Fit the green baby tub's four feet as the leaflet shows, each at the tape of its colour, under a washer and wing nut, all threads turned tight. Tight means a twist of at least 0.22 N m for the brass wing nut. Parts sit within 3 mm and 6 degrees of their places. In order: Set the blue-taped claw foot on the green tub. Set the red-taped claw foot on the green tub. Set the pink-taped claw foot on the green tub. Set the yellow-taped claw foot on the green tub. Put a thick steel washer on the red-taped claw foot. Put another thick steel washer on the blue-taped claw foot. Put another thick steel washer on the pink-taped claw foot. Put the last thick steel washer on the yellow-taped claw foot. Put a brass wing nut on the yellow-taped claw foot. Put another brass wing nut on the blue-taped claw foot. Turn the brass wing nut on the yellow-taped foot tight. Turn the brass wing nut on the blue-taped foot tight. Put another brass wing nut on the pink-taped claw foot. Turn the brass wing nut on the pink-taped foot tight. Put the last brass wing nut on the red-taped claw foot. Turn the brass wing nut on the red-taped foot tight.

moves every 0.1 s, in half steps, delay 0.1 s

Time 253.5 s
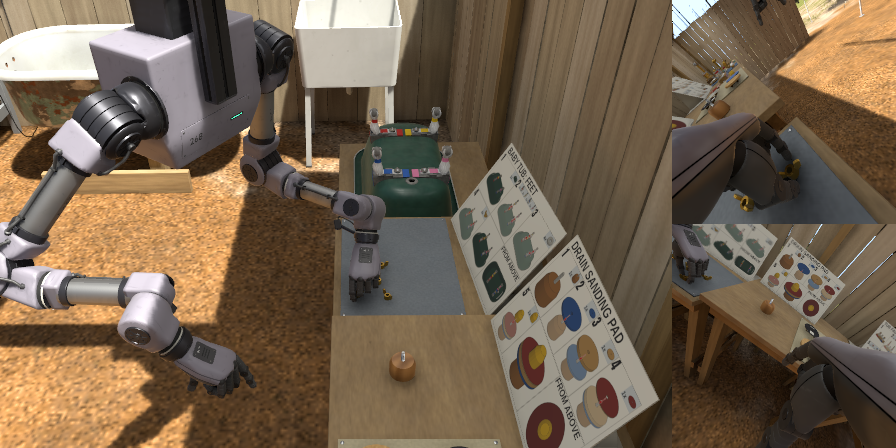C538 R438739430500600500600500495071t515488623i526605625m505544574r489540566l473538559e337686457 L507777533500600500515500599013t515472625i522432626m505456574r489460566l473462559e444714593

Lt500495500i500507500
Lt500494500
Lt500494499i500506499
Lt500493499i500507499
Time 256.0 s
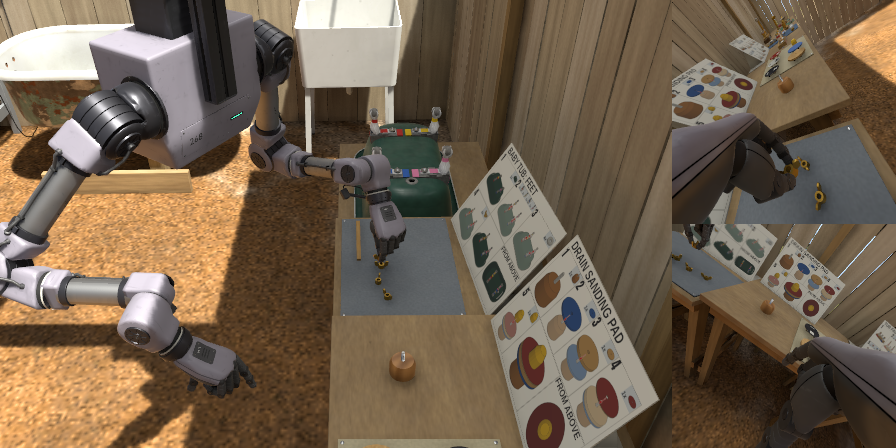C538 R438739429500600500600500495071t515488623i526605625m505544574r489540566l473538559e337686456 L525753544499600500459500591002t514465624i521441625m505455563r488457556l472460551e448712607

L573484542502432499500
L572484540502432499500
L574484544501432497500
L576482543501430497500
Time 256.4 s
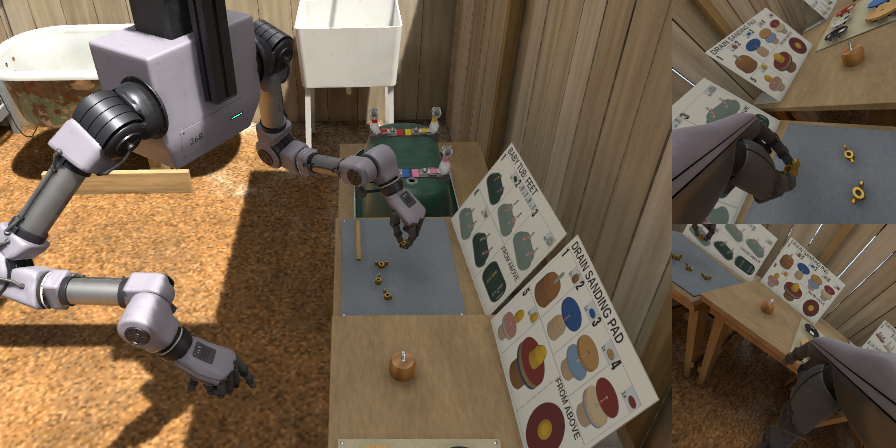C538 R438739430500600500600500495071t515488623i526605625m505544574r489540566l473538559e337686457 L540749552499600500421499562002t514465624i521441625m505455563r488457556l472460551e453711611

L573482542502432499500
L574482544502432499500t505485495
L577484544502430499500
L576484543502430499500
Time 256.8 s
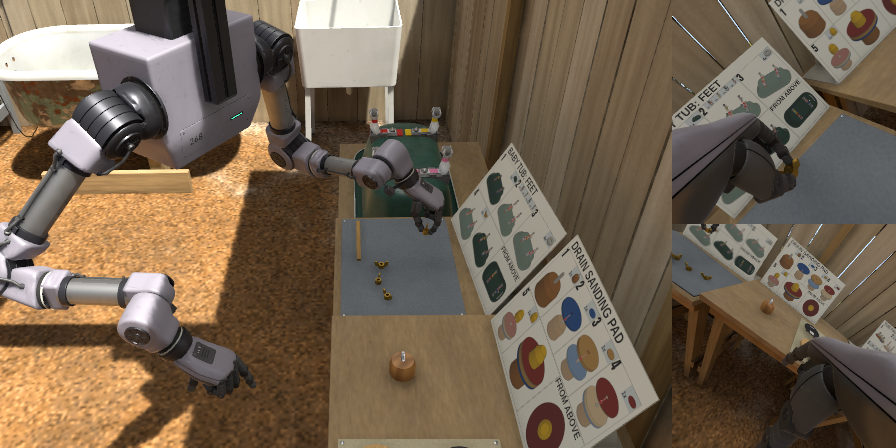C538 R438739429500600500600500495071t515488623i526605625m505544574r489540566l473538559e337686457 L555745561500600499402500518002t515465624i521441625m505455563r488457556l472460551e462712609

L573482542503432501500
L573482542504432499500
L574482544504432499500
L568484538503436501500
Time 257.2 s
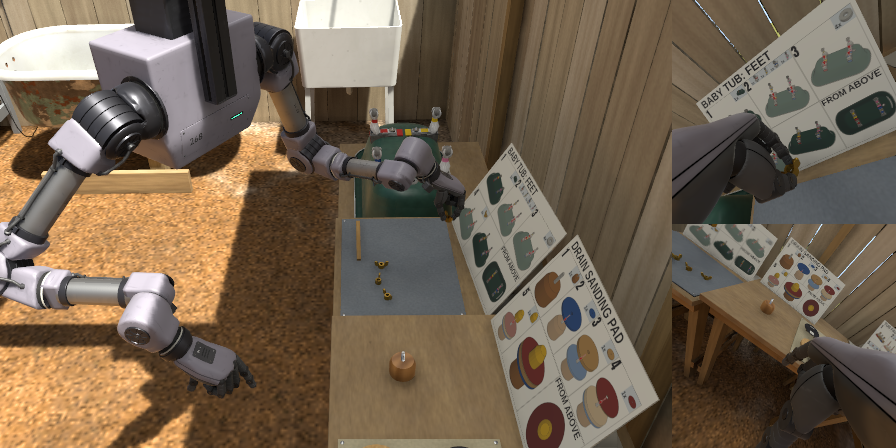C538 R438739430500600500600500495071t515488623i526605625m505544574r489540566l473538559e337686457 L570742570500600499405500469002t516465624i521441625m505455563r488457556l472460551e475712603

L557488533503446501500
L541492525502460499500
L527494515502474499500
L512498506
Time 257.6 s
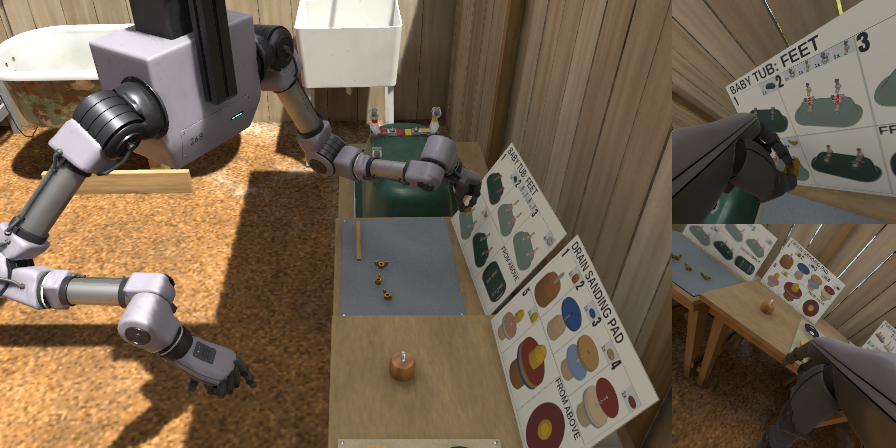C538 R438739429500600500600500495071t515488623i526605625m505544574r489540566l473538559e337686457 L581739576500600499421500439002t516465624i521441625m505455563r488457556l472460551e488709596

L504500502501496502500
hold
hold
hold
B500504505
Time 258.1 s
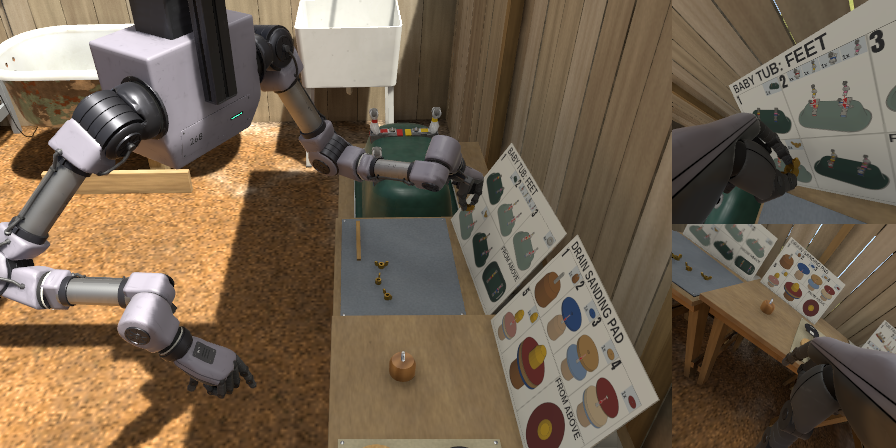C538 R438739430500600500600500495071t515488623i526605625m505544574r489540566l473538559e337686457 L582739576500600500423500436002t516465624i521441625m505455563r488457556l472460551e490708594

B501513515
B502525528
B502537541
B501548553
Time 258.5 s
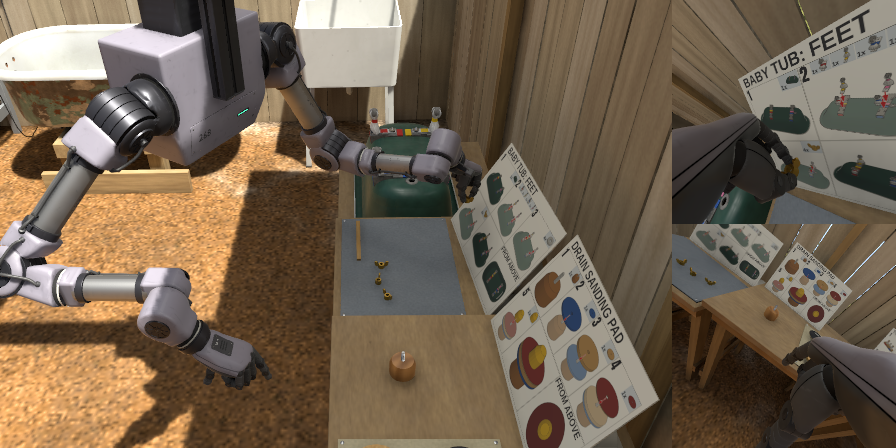C538 R448739436500600500600500500071t515488623i526605625m505544574r489540566l473538559e344686457 L584739590500600500427500432002t516465624i521441625m505455563r488457556l472460551e491708601

Lt502485495 B501556562
B501563570
B501566574
B501567576
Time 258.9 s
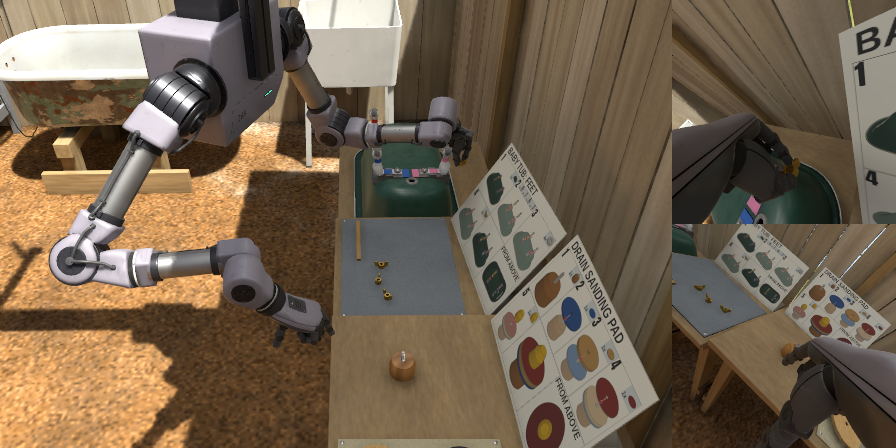C538 R481739464500600500598500519071t515488623i526605625m505544574r489540566l473538559e373686465 L586739641500600500441500420002t515465624i521441625m505455563r488457556l472460551e492708632

B501568577
B501564572
B501559566
B501551558
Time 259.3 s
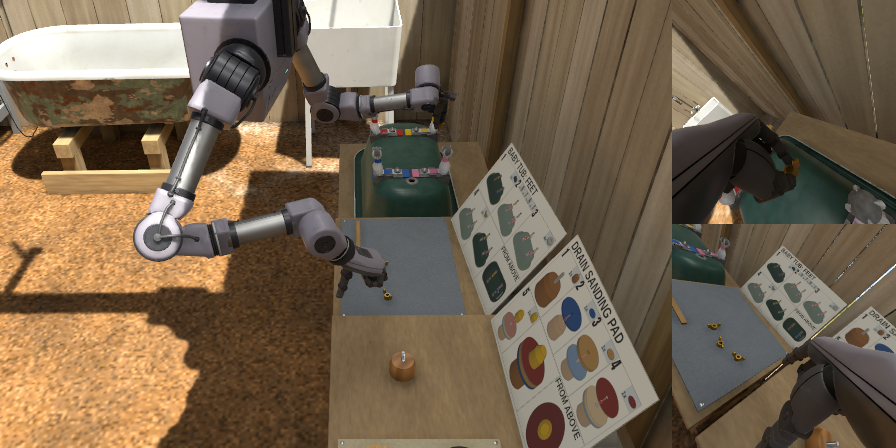C538 R512739503500600500592500539071t515488623i526605625m505544574r489540566l473538559e406686480 L577739698500600500459500409002t514465624i521441625m505455563r488457556l472460551e487708670

B501543550
B502532537
B501520523
B501509510
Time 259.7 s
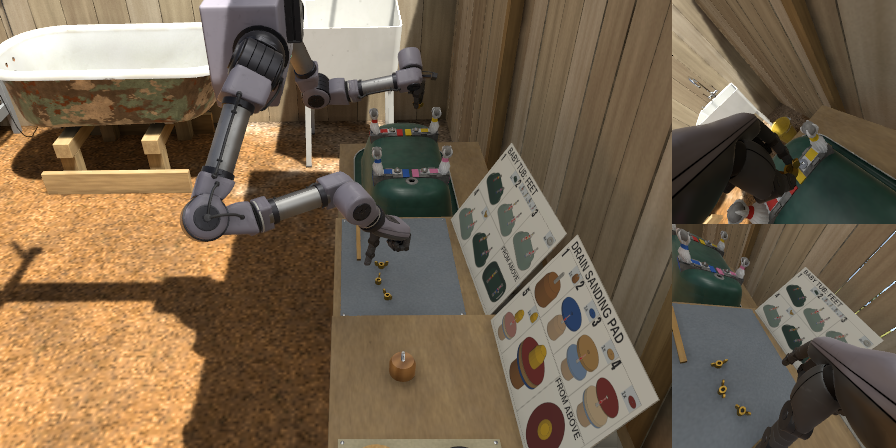C538 R526739530500600500586500551071t515488623i526605625m505544574r489540566l473538559e426686495 L564739732500600500472500404002t514465624i521441625m505455563r488457556l472460551e478708694

hold
hold
hold
hold
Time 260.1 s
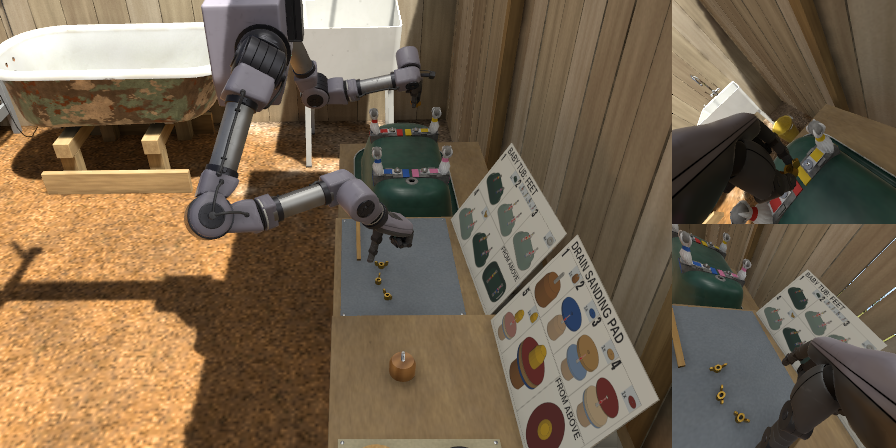C538 R527739530500600500585500552071t515488623i526605625m505544574r489540566l473538559e429686496 L564739733500600500473500404002t514465624i521441625m505455563r488457556l472460551e477708696

hold
hold
hold
R500518500t500505501i499493501
R502538498t500509501i499489501
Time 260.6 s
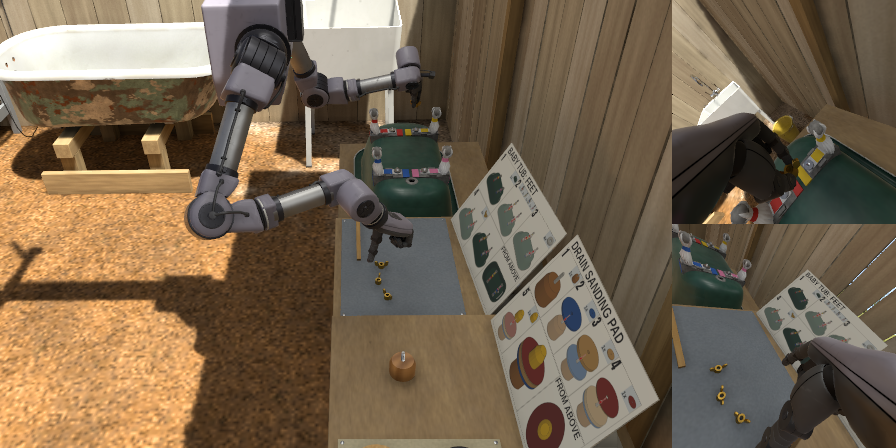C538 R527739531500600500585500552071t515488623i526604625m505544574r489540566l473538559e429686496 L563739733500600500473500404002t514465624i521441625m505455563r488457556l472460551e477708696

R502564496t500512501i499487501
R504582492t500512501i499489500 Lt505485495i499515494
R504590492i499490500
R504584494i499489500
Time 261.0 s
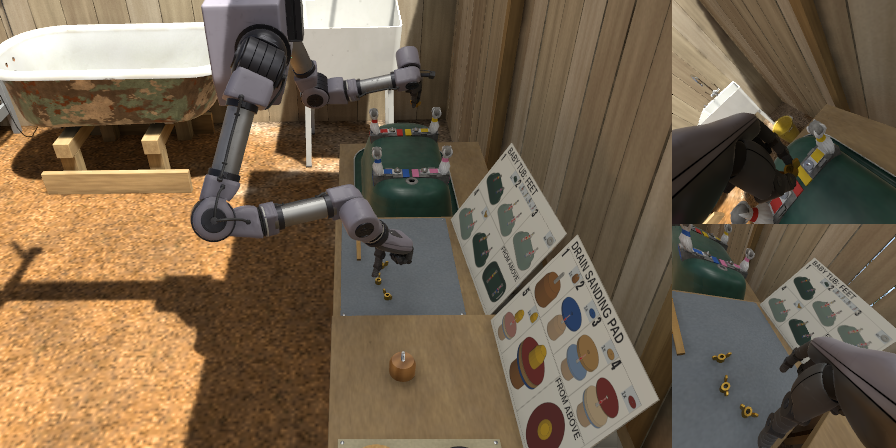C538 R528754529500600500585500552050t515502627i524589626m505544574r489540566l473538559e428695507 L563739733500600500473500404002t515465624i521441625m505455563r488457556l472460551e477708696

R504564494t500501498i499489500
R502542496t500505499i499489500
R500522498t500508500i499489500
R500508500t500510500i500495500 Lt502485495
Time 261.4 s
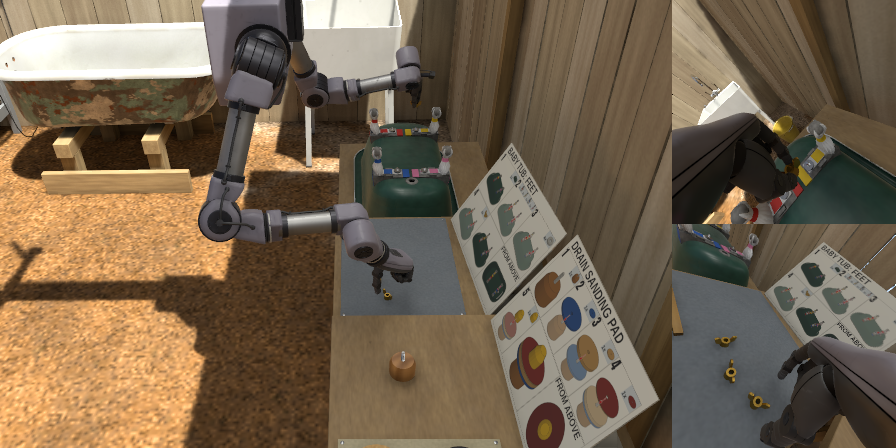C538 R528766529500600500585500552038t515506624i523576626m505544574r489540566l473538559e429702516 L564739733500600500473500404002t516465624i521441625m505455563r488457556l472460551e477708696

Rt500510500i500495500
Rt500509500
Rt500509500
Rt500501500i500496499
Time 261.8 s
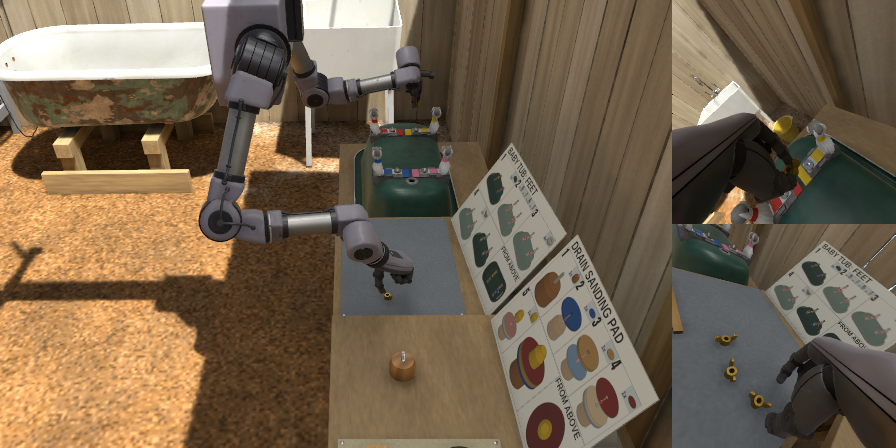C538 R528766529500600500585500552024t515517625i522569626m505544574r489540566l473538559e429702517 L563739733500600500473500404002t515465624i521441625m505455563r488457556l472460551e477708696

Rt500499500i500499500
Rt500502500i500501500
Rt500503500i500499500
Rt501509499i500494499m500500499r500500499l500500499
Rt500502500i500501500m500500501r500500501l500500501
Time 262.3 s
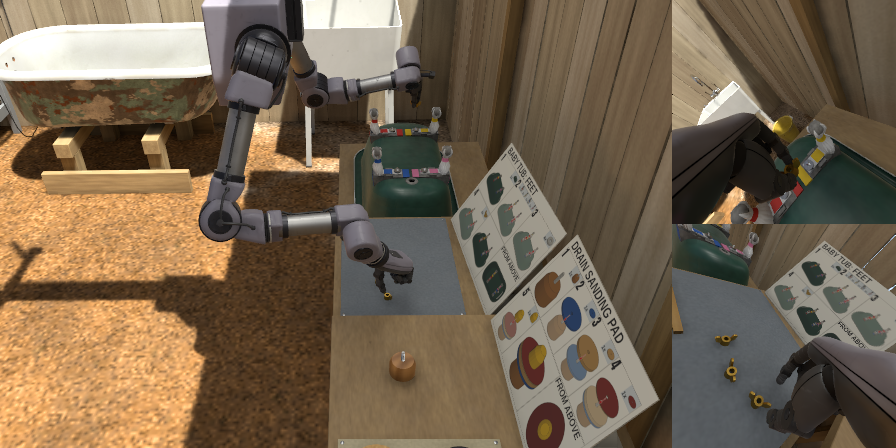C538 R528766529500600500585500552019t515521625i522568625m505544574r489540566l473538559e429702517 L563739733500600500473500404002t515465624i521441625m505455563r488457556l472460551e477708696

Rt500502500m500500501
Rm500500501r500500501l500500501
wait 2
L500500498
hold
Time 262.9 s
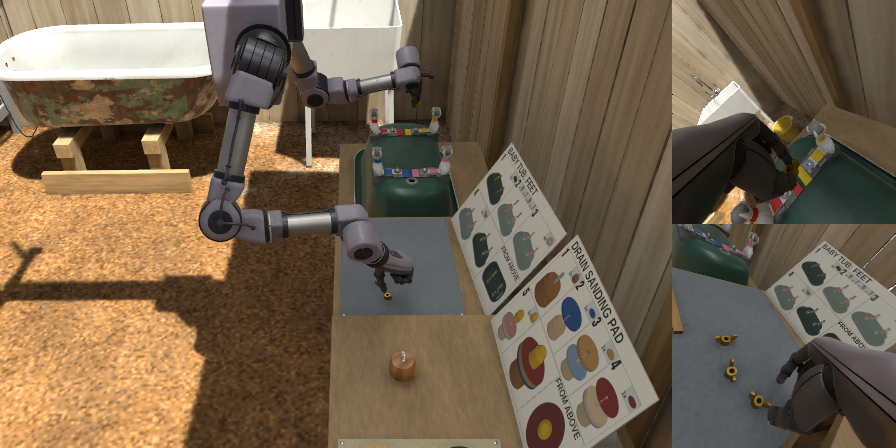C538 R528766529500600500585500552017t515524624i522569625m505544575r489540567l473538560e429702517 L563739733500600500473500404002t515465624i521441625m505455563r488457556l472460551e477708696

hold
hold
R496512504
R492526508500498500500
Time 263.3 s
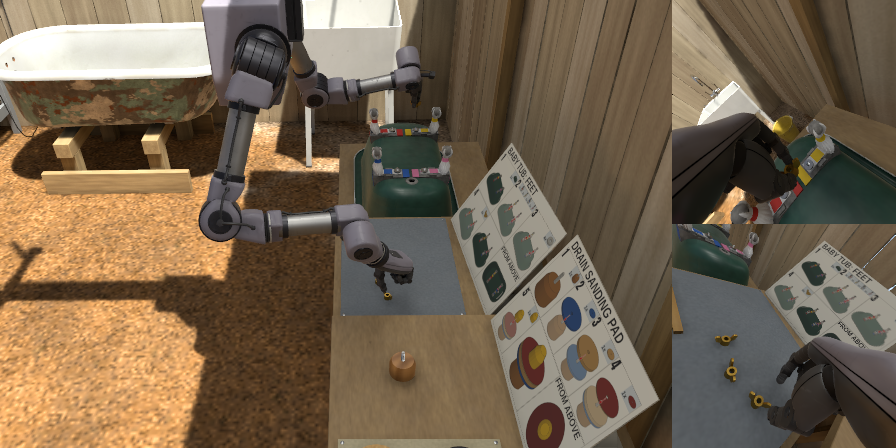C538 R528766529500600500585500552017t515524624i522569625m505544575r489540567l473538560e429702517 L563739733500600500473500404002t515465624i521441625m505455563r488457556l472460551e477708696

R492542512
R494546510
R498538506
R498528500
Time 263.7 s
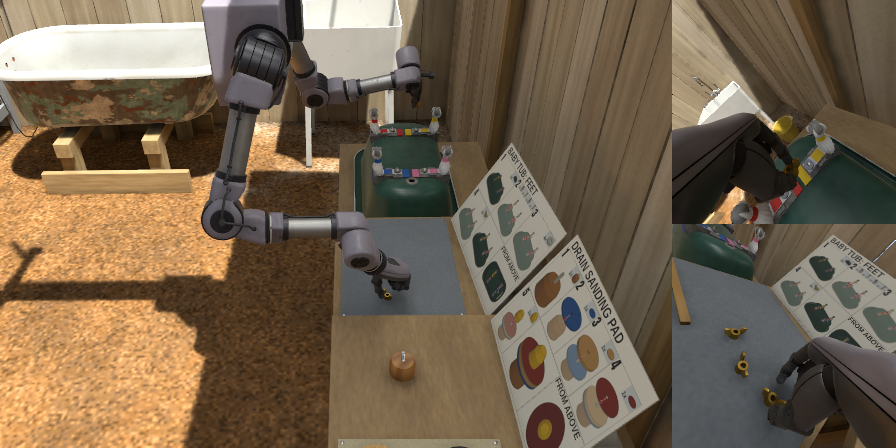C538 R527775531500600500585500553017t515524624i522569625m505544575r489540567l473538560e430705522 L564739733500600500473500404002t515465624i521441625m505455563r488457556l472460551e477708696

hold
R500504500
hold
R500500500
Rt500503500i500499500
Rt500506500i500495500
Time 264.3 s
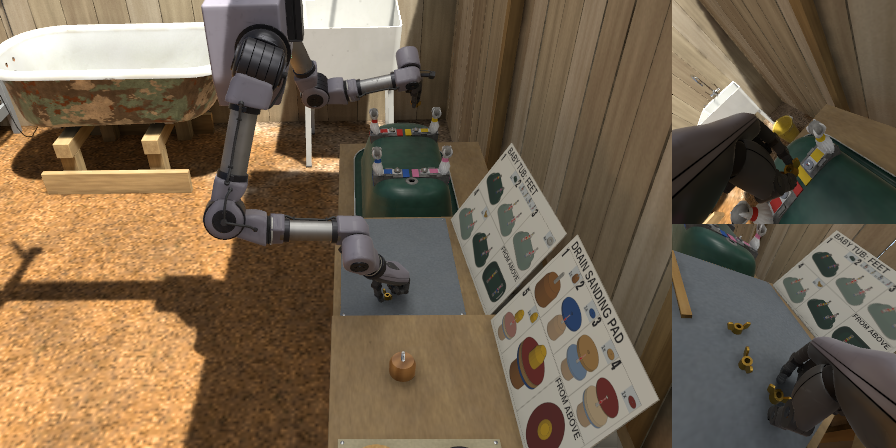C538 R527777531500600500585500553017t515524624i522569625m505544575r489540567l473538560e430706524 L563739733500600500473500404002t515465624i521441625m505455563r488457556l472460551e477708696

hold
Rt500505500i500495500
Rt500504500i500495500
Rt500504500i500495500
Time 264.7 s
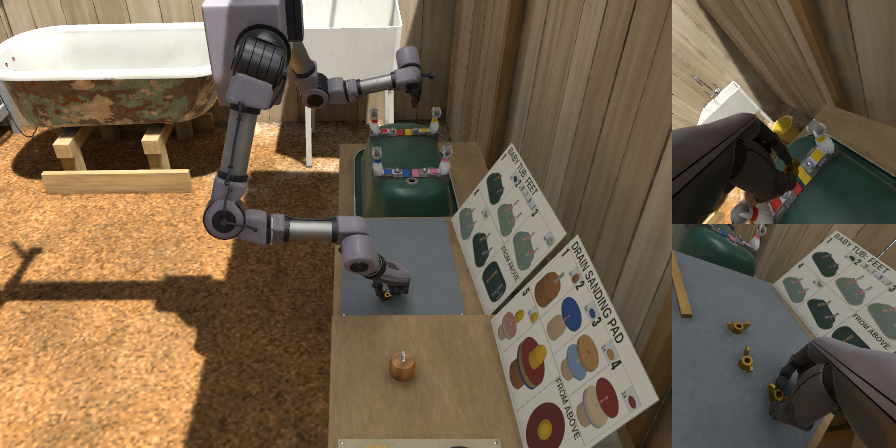C538 R527777530500600500585500553008t515530625i522564626m505544575r489540567l473538560e430706524 L563739733500600500473500404002t515465624i521441625m505455563r488457556l472460551e477708696

Rt500504500i500495500
Rt500505500i500495500
Rt500502499i500498499m500500499
Rt500507497i499493497m500500498r500500498l500500499
Rt501512495i499488495m500500497r500500497l500500497
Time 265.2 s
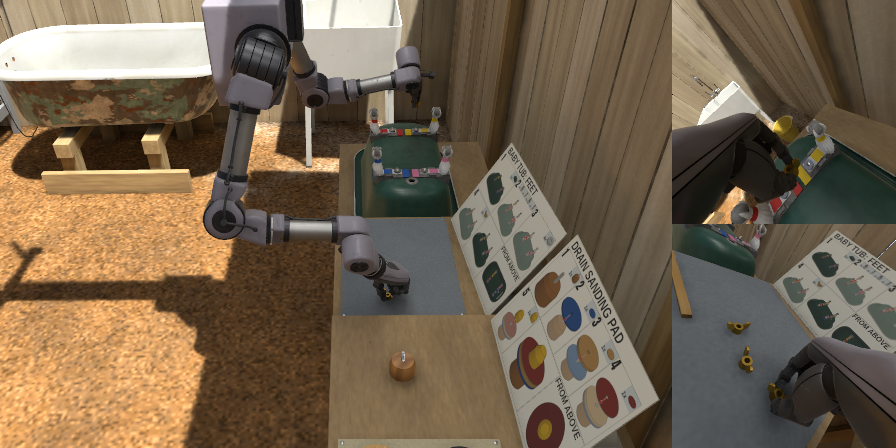C538 R527777531500600500585500553003t515533625i522560626m505544575r489540567l473538560e430706524 L563739733500600500473500404002t515465624i521441625m505455563r488457556l472460551e477708696

Rt502514495i499486495m500500497
Ri499487495m500500497r500500497
Rm500500497r500500497l500500498
Rm500500497l500500498
